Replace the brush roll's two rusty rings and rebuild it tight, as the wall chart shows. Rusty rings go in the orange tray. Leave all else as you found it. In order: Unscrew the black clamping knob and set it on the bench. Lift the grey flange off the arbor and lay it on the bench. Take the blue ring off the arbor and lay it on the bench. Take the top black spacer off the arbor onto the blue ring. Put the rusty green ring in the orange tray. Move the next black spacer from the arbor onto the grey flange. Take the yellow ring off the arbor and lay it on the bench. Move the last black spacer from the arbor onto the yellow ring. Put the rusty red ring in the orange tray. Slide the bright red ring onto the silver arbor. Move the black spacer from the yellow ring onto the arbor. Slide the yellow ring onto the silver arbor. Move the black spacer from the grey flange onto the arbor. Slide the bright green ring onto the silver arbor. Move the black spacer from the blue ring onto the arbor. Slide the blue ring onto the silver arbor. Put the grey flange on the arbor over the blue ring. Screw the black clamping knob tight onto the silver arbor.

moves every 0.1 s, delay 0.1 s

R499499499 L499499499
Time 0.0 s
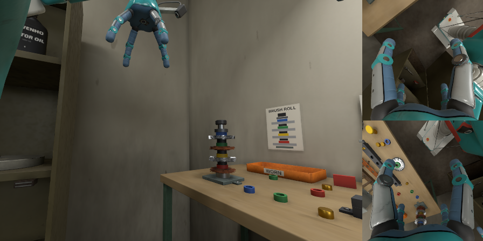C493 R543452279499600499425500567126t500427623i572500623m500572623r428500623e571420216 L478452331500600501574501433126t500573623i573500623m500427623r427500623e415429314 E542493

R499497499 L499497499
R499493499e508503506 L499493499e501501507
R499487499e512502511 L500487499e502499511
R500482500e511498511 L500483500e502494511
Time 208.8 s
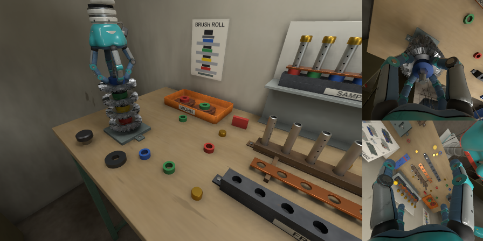C532 R593435253499600499411500546126t500427623i572500623m500572623r428500623e616415194 L455529355500600500582500557041t500528623i532500623m500473622r471500623e400450316 E528531

L500479499t500510500i512500499m500489500
L500470498500501500500t500502500i501500500m500496500
L500467494500502500500i496500500m500500501r498500500e496486493
L501474482500505500500t500498500i494500500e493486491
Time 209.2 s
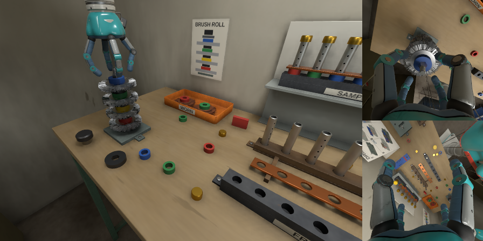C532 R593435253499600499411500546126t500427623i572500623m500572623r428500623e616415194 L455522355500600500583500556066t500540623i544500623m500460623r463500623e399448315 E528531

L502484468500509500500i496500500m500501500
L502495456500514500500m500501500
L503503451500517500500
L503516455499519500500
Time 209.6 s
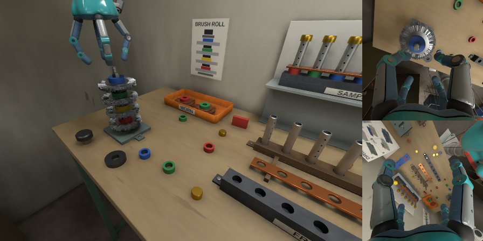C532 R593435253499600499411500546126t500427623i572500623m500572623r428500623e616414194 L456514343500600500589500545064t500538623i539500623m500461623r462500623e395443310 E528531

L503529462499521500500
L502542470500523500500
L501550477500525500500
L500554484500524500500e512520514
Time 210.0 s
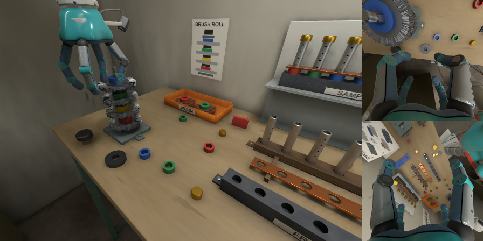C532 R593435253499600499411500546126t500427623i572500623m500572623r428500623e616414194 L458526326500600500599500515063t500538623i539500623m500462623r462500623e393446311 E528531

L500555490500523499500e516522515
L500553494500519499500
L500548496500515499500
L500536497500510500500
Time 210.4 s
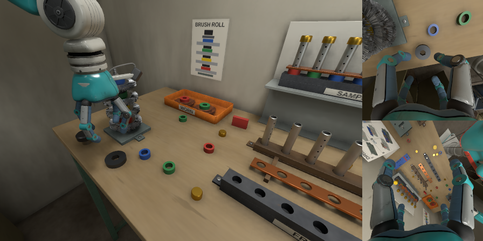C532 R593435253499600499411500546126t500427623i572500623m500572623r428500623e616415194 L458550321500600500598500482063t500538623i539500623m500462623r462500623e399456317 E528531

L500523499500506500500
L500511500
hold
hold
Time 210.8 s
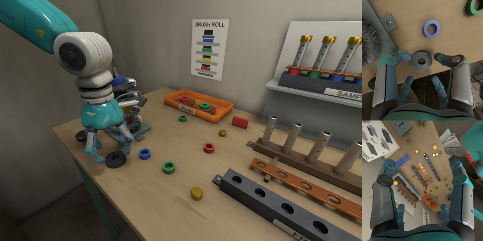C532 R593435253499600499411500546126t500427623i572500623m500572623r428500623e616415194 L458562321500600500596500471063t500538623i539500623m500462623r462500623e403464319 E528531

hold
hold
L499506500500499500500
L499513501500498500500
L499515500
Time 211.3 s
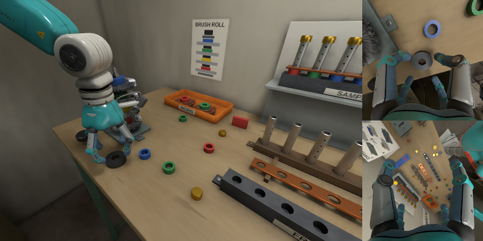C532 R593435253499600499411500546126t500427623i572500623m500572623r428500623e616415194 L458563321500600500596500472063t500538623i539500623m500462623r462500623e403464319 E528531

L499513500
L500511499
L500508499
hold
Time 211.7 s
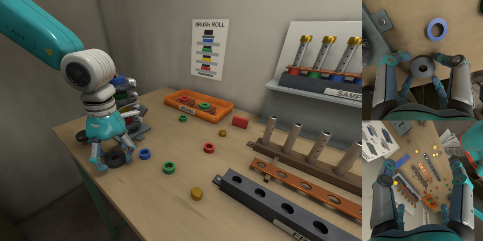C532 R593435253499600499411500546126t500427623i572500623m500572623r428500623e616415194 L458570321500600500596500473063t500538623i539500623m500462623r462500623e404468320 E528531

hold
L499500499
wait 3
Li500500501
hold
hold
L499501499t500495500i495500500m500505500r505500500
L499502498
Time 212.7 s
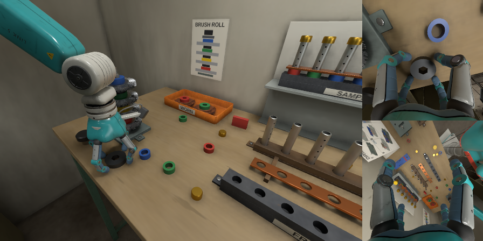C532 R593435253499600499411500546126t500427623i572500623m500572623r428500623e616415194 L458570322500600500596500473063t500538623i538500623m500462623r462500623e405469320 E528531

Li495500500m500505500
Lt500496500i495500500m500505500r504500500
Lt500496500i495500500m500505500r504500500
Lt500496500i499500500m500505500r504500500
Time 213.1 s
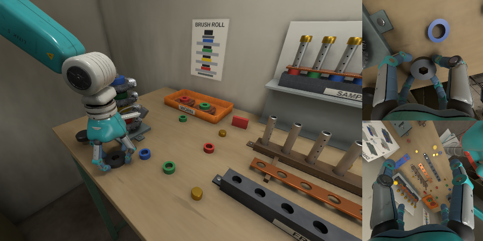C532 R593435253499600499411500546126t500427623i572500623m500572623r428500623e616415194 L458570322500600501596500473054t500532623i536500623m500465623r467500623e405469320 E528531

Lt500496500m500505500r499500500
L499502498t500501500m500505500r499500500
Lm500505500
Lm500505500
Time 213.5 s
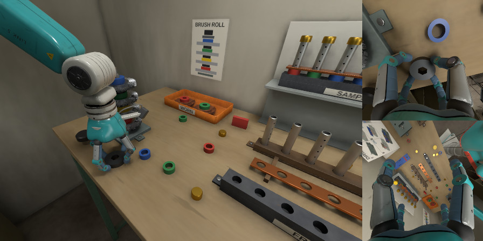C532 R593435253499600499411500546126t500427623i572500623m500572623r428500623e616415194 L458571322500600501596500473049t500531623i536500623m500468623r467500623e405469321 E528531

Lm500506500
L499501498
L499495498m500506500
Re500501500 L500487498m500503500e498490499
L500474499500498499500t500494498i492500498m500507497r508500498e496481497
